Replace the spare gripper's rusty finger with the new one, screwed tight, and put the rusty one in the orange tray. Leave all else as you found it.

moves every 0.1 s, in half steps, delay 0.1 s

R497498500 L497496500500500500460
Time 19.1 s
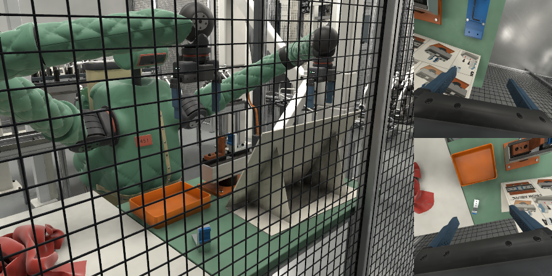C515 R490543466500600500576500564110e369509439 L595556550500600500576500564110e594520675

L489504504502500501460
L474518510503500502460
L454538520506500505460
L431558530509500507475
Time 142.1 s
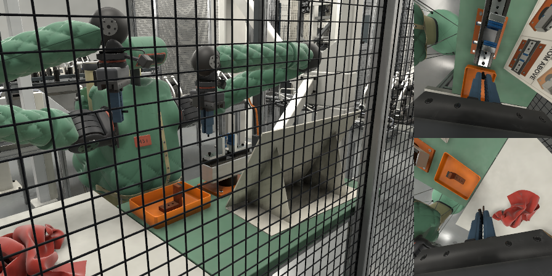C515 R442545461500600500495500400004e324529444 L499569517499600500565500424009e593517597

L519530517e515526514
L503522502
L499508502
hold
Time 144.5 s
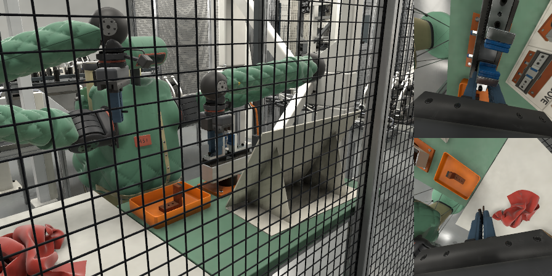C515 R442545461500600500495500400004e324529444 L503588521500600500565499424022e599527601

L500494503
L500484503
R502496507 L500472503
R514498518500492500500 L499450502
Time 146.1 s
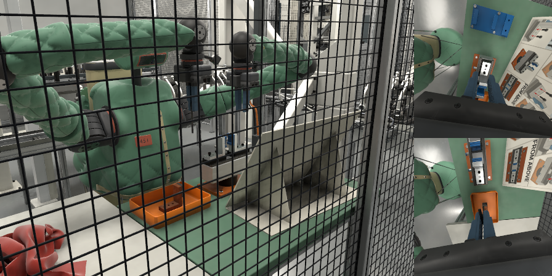C515 R489549508500600500576500435004e381507440 L530559549500600499564499424022e603528643

R551528555501470498500e592508502 L575510586e497564619
R530542530501482498500 L557506564
R507548513500492497500 L535502540
R496542502 L515500517
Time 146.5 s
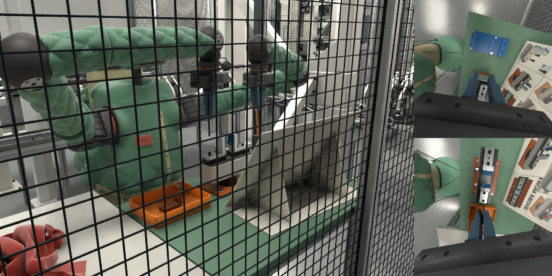C515 R499556518500600500587500451004e399507441 L544561565500600499565499424022e603540669

R497526498500500500500
R498512499 L499496502
hold
R498498503
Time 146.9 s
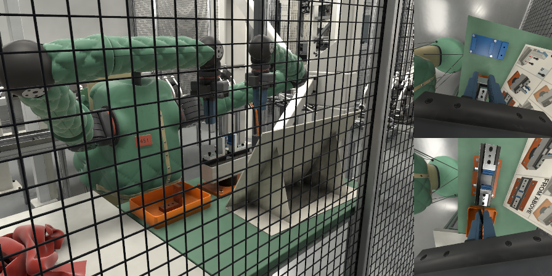C515 R499562518500600500588500452004e401510439 L546561567500600500565500424022e603542672

hold
hold
hold
hold
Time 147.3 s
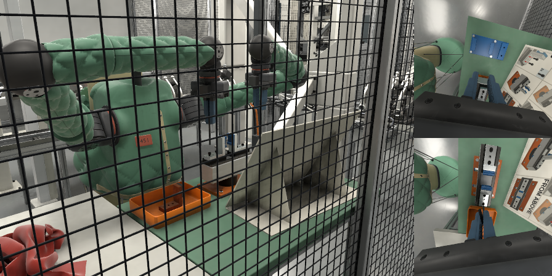C515 R499562518500600500588500452004e401510439 L546561567500600500565500424022e603542673

R497498500
R496498499 L496498499
R494500498 L494496498
L494496498
R496498499
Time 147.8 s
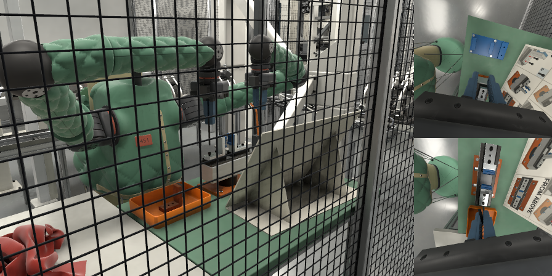C515 R499562518500600500587500452004e401510439 L546561567500600500565500424022e603542672

hold
hold
R497506500500504500500
R497518500500506500500
R497524500500508500500e508508496
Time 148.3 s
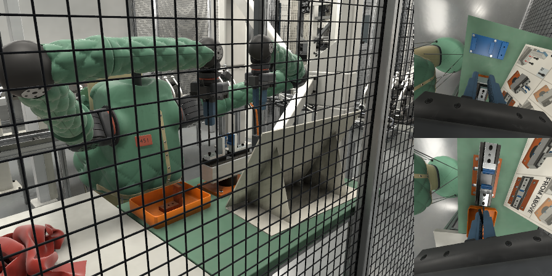C515 R499563518500600500587500450004e401510439 L545561567500600500565500424022e603542672

R499524502500508500500e508508496
R498518503e508510496
R497514500500502500500e506512495
hold
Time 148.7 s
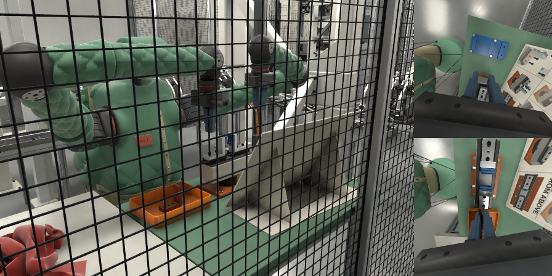C515 R499569518500600500584500446004e402511439 L546561567500600500565500424022e603542672

R497500500
hold
hold
R500498497500548500500
R501500496500596500500e488460521
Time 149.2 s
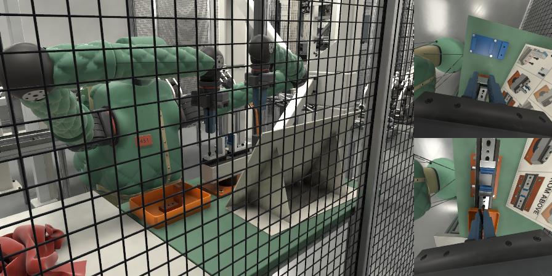C515 R499569518500600500582500443004e402511439 L545561566500600500565500424022e603542672

R502500494500616500500
R499500494498614499500e484446531
R497498490500618500500
R496498489500618500500e482444537
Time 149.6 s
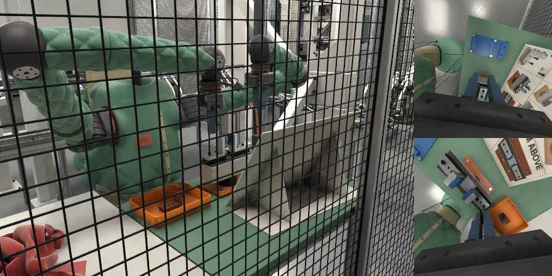C515 R500569517500600500511500401004e398501444 L545561567500600500565500424022e603542672

R495498491499618502500e485442542
R493496492499614502500e487442546
R492496494499614502500e486440550
R490496497497618500500e487438556
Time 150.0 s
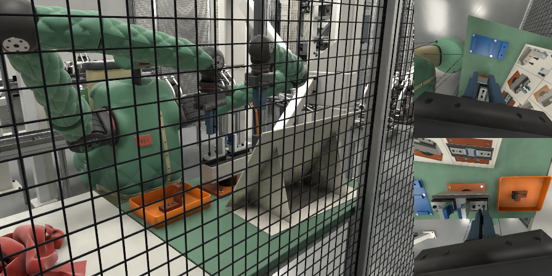C515 R499569515500600501430501429004e392488453 L546561567500600500565500424022e603542672

R488496499497616500500e489438560
R487496497500614500500e491438564
R487496500500616500500e495434572
R489496501499606502500e501442571
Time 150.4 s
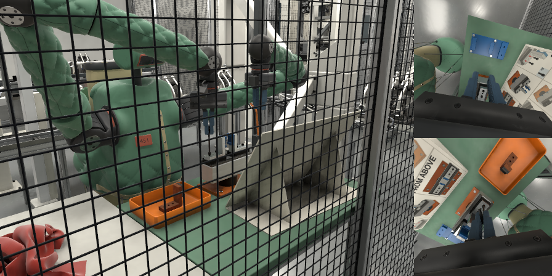C515 R498569514501600501400501508004e387474467 L545561567500600500565500424022e603542672

R493492502499552502500e508486519
R498486499499490502500e513536457
R502486497502434501500
R505490496502398501500
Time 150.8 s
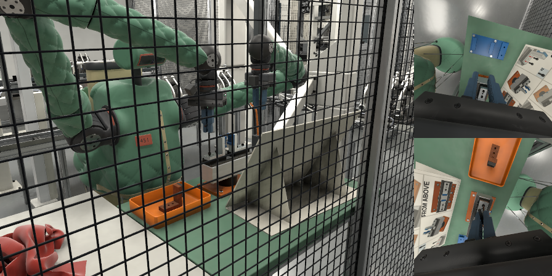C515 R497567515500600500404500530004e386469472 L546561567500600500565499424022e603542672

R504490501500386500500
R505490504501382498500e528566438
R505488506501382498500
R504488508500382500500
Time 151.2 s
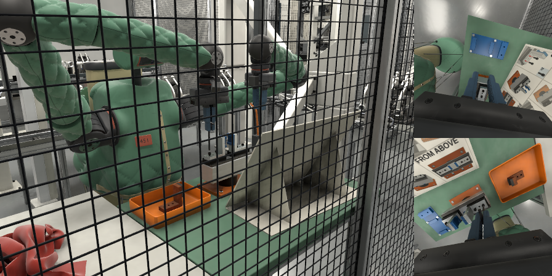C515 R499566514500600500415500447004e390484457 L546561566500600500565500424022e603542672

R502490507500382500500e534564453
R499492507500386500500e529560459
R497490508501382498500e531562460
R497490510500382500500e532562462
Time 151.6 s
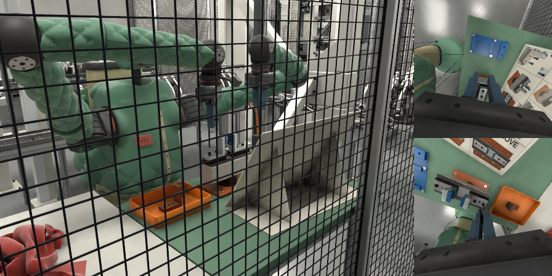C515 R500564516500600500487500401004e395496447 L546561566500600500565500424022e603542672

R495490509500384500500e533560467
R494490508500384500500e532562469
R492492507500390500500e523544477
R491496505500398500500e518536483
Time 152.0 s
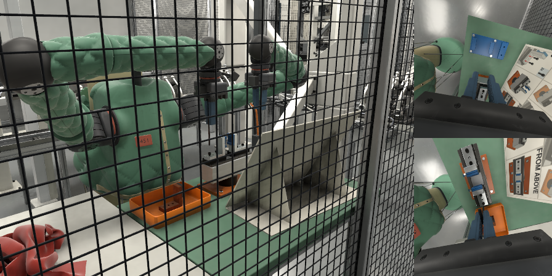C515 R499562518500600500568500426004e401508440 L546561567500600500565500424022e603542672

R489498504500396500500e520546480
R490498503500390500500e524558476
R490498500502386501500e528566474
R488498499500382500500e528566476
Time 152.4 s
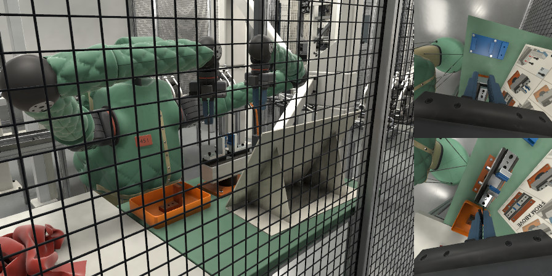C515 R498562519500600500600500498004e404517436 L545561567500600500565500424022e603542672

R490498497500382500500e527566478
R490498497500382500500e527566481
R492500497499386502500e529562485
R494498495499384502500e531564486
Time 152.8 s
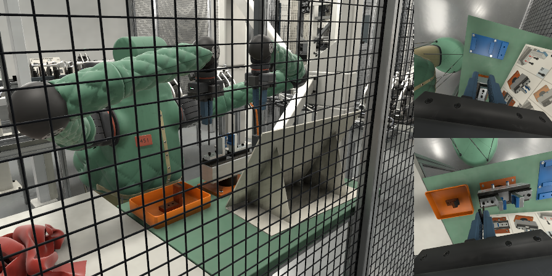C515 R496562518500600500565500576004e408530431 L545561566500600500565500424022e603542672

R495498494500398500500e512538491
R496498495500420500500e490492500
R494496498498442499500e489486501
R496496499498458499500
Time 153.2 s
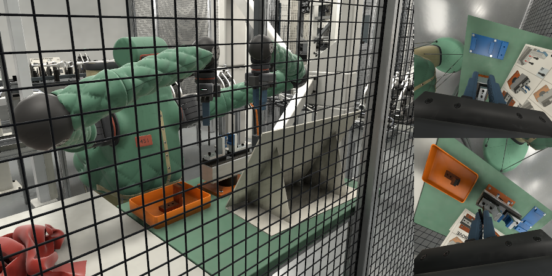C515 R496562516500600500502500600004e410536430 L545561566500600500565500424022e603542672

R498500499500474500500
hold
hold
hold
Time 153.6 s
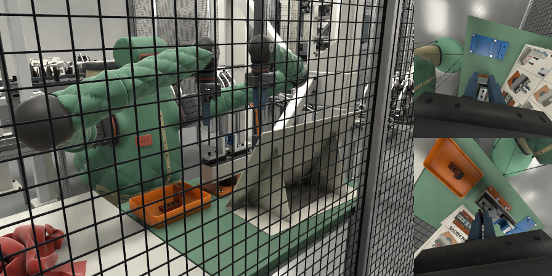C515 R496562516500600500486500599004e411537430 L546561566500600500565500424022e603542672

hold
hold
R497508500
R497518500e501514496
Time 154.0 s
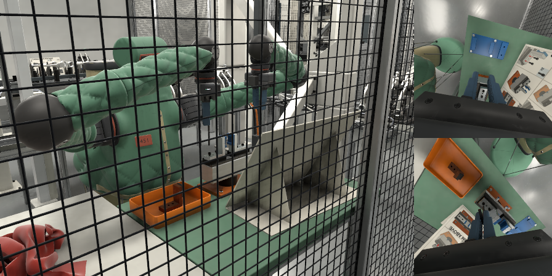C515 R496562516500600500486500599004e410536430 L545561567500600500565500424022e603542672

R497524500e499516494
R497524500e501522493
R497518500e502520494
R497512500e501514496
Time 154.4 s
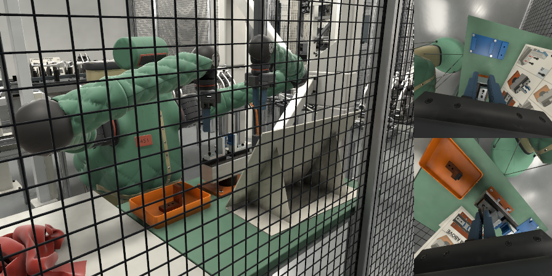C515 R496568516500600500486500599004e410539429 L545561567500600500565500424022e603542672

hold
R497500500
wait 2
R498498503500546500500
R498496506500594500500e487462507
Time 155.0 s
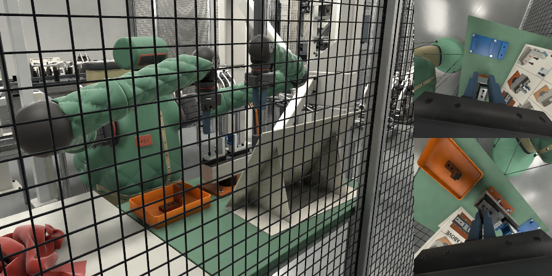C515 R496569516500600500486500599004e410540429 L545561567500600500565500424022e603542672

R497496508501610498500
R499496507500612500500e482448514
R501496506500612500500
R502496504500610500500e488450519
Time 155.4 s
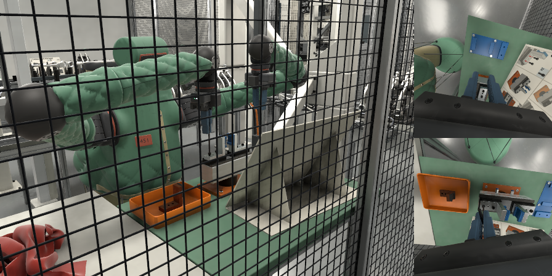C515 R496569518500600500559500581004e406529431 L545561567500600500565500424022e603542672

R503496502500612500500
R503496502500618500500e490446523
R504496501498618499500
R506496499497618500500e489444527
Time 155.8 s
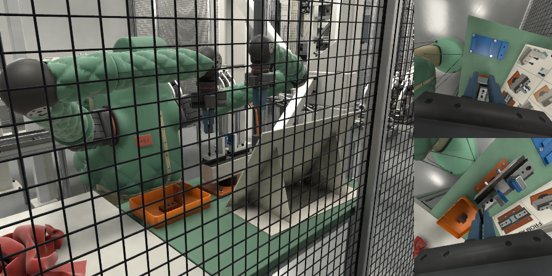C515 R498569518500600501600500508004e403517436 L546561566500600500565500424022e603542672

R505496496499616502500e490444530
R504496495500618500500
R502496494498616499500e486446532
R501496493498618499500
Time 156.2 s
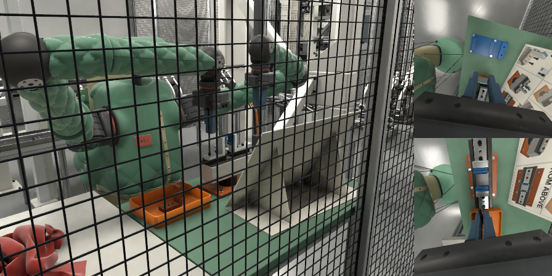C515 R499569518499600501569501427004e399505442 L546561567500600500565500424022e603542672

R498496493497618500500e485440539
R497496490499616502500
R496496492499620502500e487440546
R493496492499616502500e486438550
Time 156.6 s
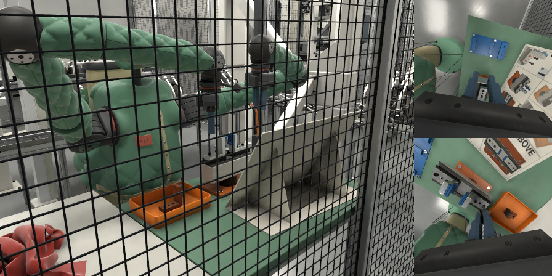C515 R500569516500600501486501401004e394492450 L545561567500600500565500424022e603542672

R492496494497618500500e486434557
R491496495497618500500e488438559
R490496497499616502500e491438564
R487496497500620500500e492434572
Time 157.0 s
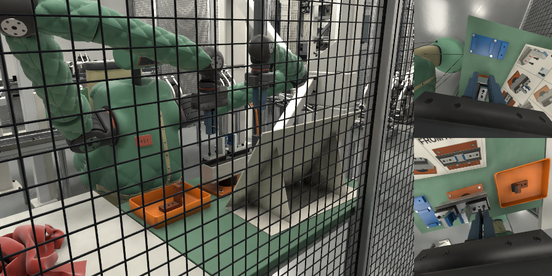C515 R499569515500600500415500447004e390478463 L545561567500600500565500424022e603542672

R486496499500620500500e496432580
R489496501499618502500e503434588
R492492501499570502500e508472542
R497488500499508502500e509522472
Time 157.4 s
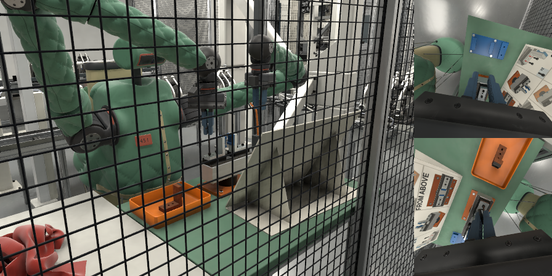C515 R497569515501600501406500534004e386463480 L545561567500600500565500424022e603542672

R500492497500448500500e514556423
R504496495500406500500e520570412
R506498499500386500500
R506498505500384500500e529570426
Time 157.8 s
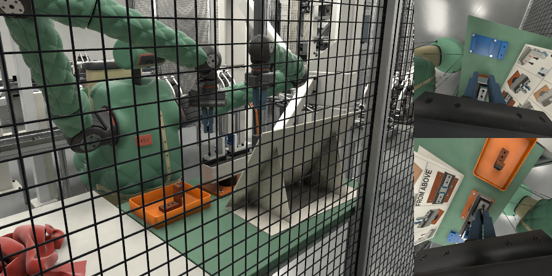C515 R498568514500600500400500506004e387471469 L545561566500600500565500424022e603542671

R505496506500382500500e530568432
R504496508500384500500e530568438
R501498506501384498500e530568445
R499500504501384498500
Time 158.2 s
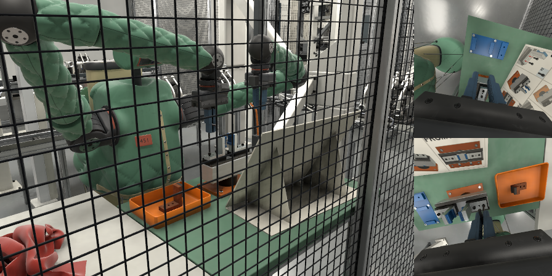C515 R499568515500600500432500427004e392485455 L546561567500600499565499424022e603542672

R499498507500384500500e534566453
R498498509500384500500
R497498510500380500500e532564462
R494498508500382500500e528560466
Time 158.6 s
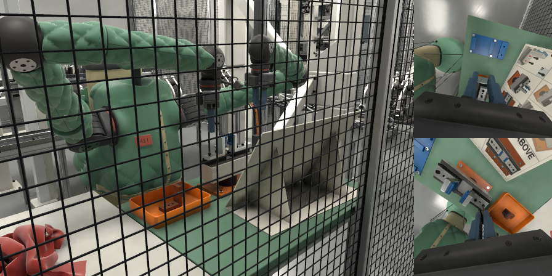C515 R500568517500600500514500401004e397499445 L545561566500600500565500424022e603542672

R491498508500382500500e528562466
R491498505500382500500e528566466
R491498505500390500500e526562472
R490498503500398500500e516542482
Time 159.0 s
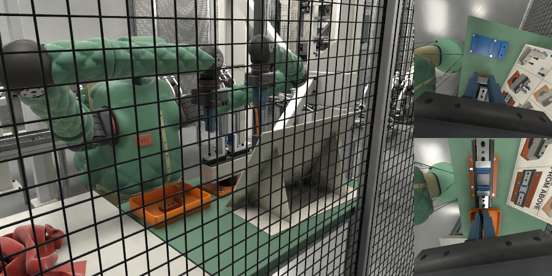C515 R499568518500600500586500448004e401511438 L545561567500600500565500424022e603542672

R489500501500398500500e513534487
R489498501500394500500e516546482
R490498497500388500500e522560479
R491498495500388500500e523562480
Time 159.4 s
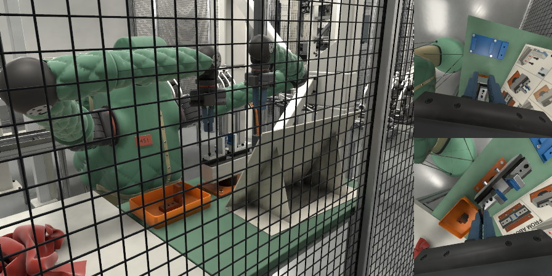C515 R497568519500600500597500525004e404520435 L545561567500600500565499424022e603542672

R492498497499388502500e526562480
R495498496499388502500e526560482
R495498494500392500500
R495498494500410500500e517552488
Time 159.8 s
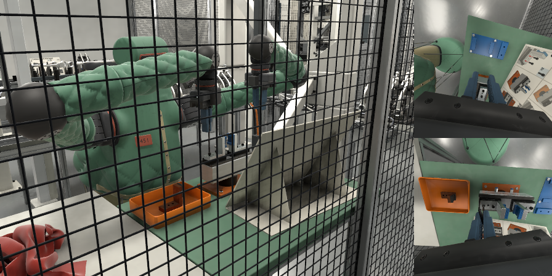C515 R496568517500600500546500589004e408532431 L546561566500600500565500424022e603542672

R496498495500434500500e513536493
R497498498500452500500
R497500498500468500500
R497504500
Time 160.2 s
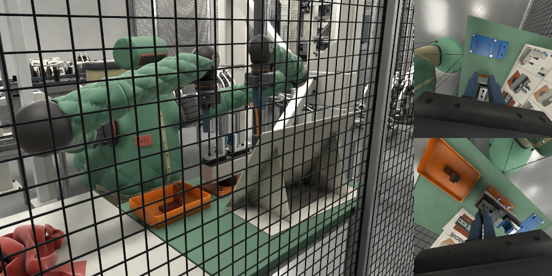C515 R496568516500600500492500600004e410540429 L545561567500600500565500424022e603542672

R497508500500496500500
R497506500
hold
hold
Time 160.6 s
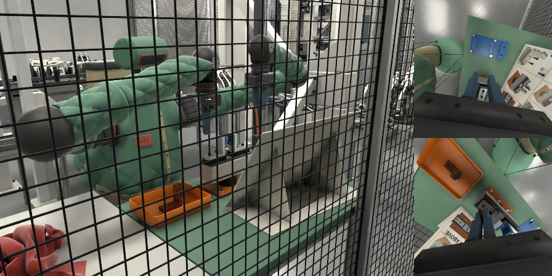C515 R496569516500600500486500599004e411542428 L545561567500600500565500424022e603542672

R498498503500548500500e494478505
R497496508500594500500
R495496509498612499500e483450512
R499496507500612500500e486450515
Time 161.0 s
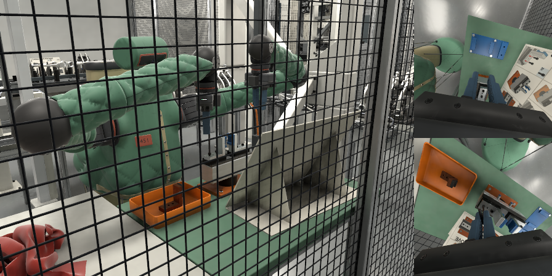C515 R496569517500600500520500598004e409537429 L545561566500600500565500424022e603542672

R501496506502612501500
R501496506500610500500e489452517
R505496504500616500500
R505496504500618500500e488446521
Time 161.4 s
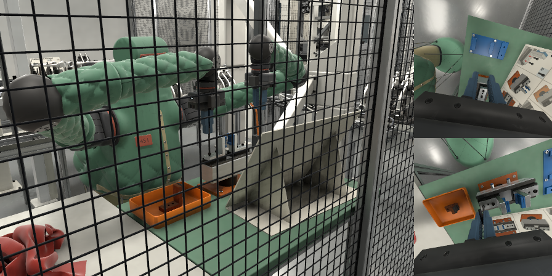C515 R497569518500600500587500550004e405525433 L546561566500600500565500424022e603542672

R504496501500616500500
R504496498498616499500e486446525
R504496495500616500500
R502496494500616500500e488446529
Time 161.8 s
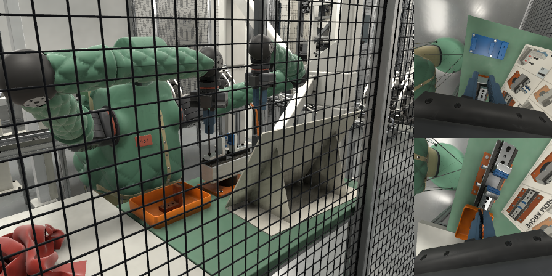C515 R499569518500600501593500463004e402512438 L545561567500600500565500424022e603542672

R502496494497620500500
R501496493497618500500e487440536
R501496493499616502500
R497496490500616500500e485446539
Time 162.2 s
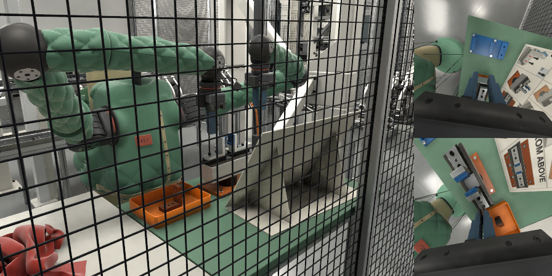C515 R500570517500600501530501405004e397500445 L545561567500600500565500424022e603542672

R496496492497618500500e484440543
R493496492497620500500e483440548
R492496494497618500500e485438552
R489496494500616500500e486438555
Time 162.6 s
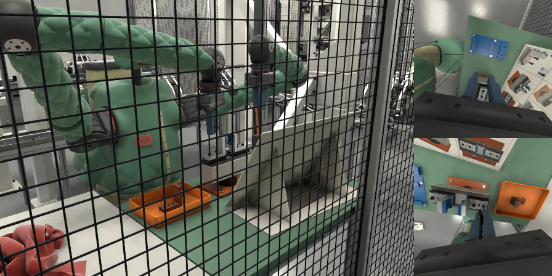C515 R500570515500600501445501417004e392487454 L545561567500600500565500424022e603542672

R488496496500618500500e488436561
R488496499499620502500e492434569
R487496500499620502500e497434579
R489496501499614502500e500436581
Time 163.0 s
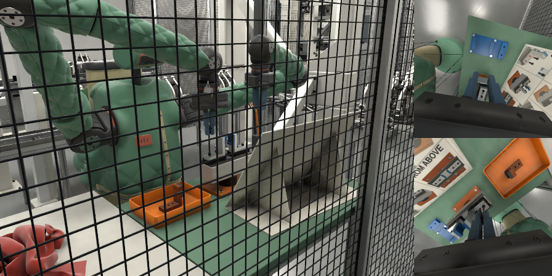C515 R498570514500600501400501491004e388472468 L545561566500600500565500424022e603542672

R492492501499572502500e505470539
R497488500499506502500e510522470
R500490497500448500500e515558425
R504496495500408500500e521570417
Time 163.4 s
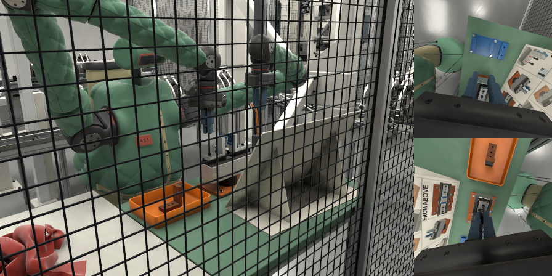C515 R497568515500600500408500538004e386466476 L546561567500600499565499424022e603542672

R506498499500388500500
R506498505500382500500e531572428
R505498506500386500500e529564439
R504498508500382500500e531566440
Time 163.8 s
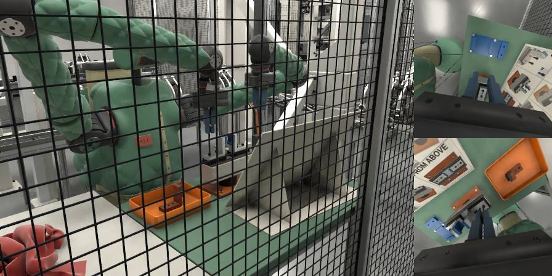C515 R499568514500600500407500463004e389481460 L546561566500600500565500424022e603542672

R502498507500382500500e531570443
R499498507500384500500e531566450
R499498507502384501500
R499498507502386501500e531562460
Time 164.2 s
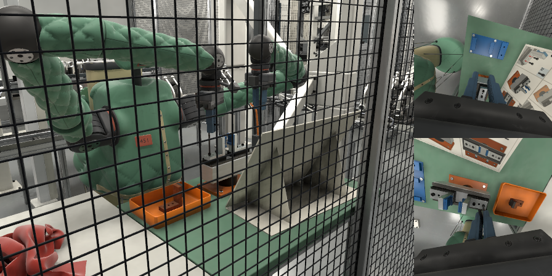C515 R500568516500600500471500404004e395494448 L545561566500600500565500424022e603542672

R495500509500380500500
R493498509500382500500e527562465
R492498507500384500500e526562467
R492498507502382501500e526560470
